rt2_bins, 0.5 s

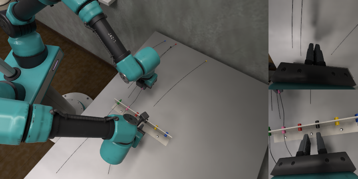R 708 -188 895, 27 58 -77, 91 -42 0, 20. L 710 12 899, 0 0 -100, 91 -42 0, 4. Camera 736 -348 1564, -9 44 -89, 98 17 -2

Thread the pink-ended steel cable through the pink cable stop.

0 128 128 128 128 128 128 200 103 75 127 128 128 128 255
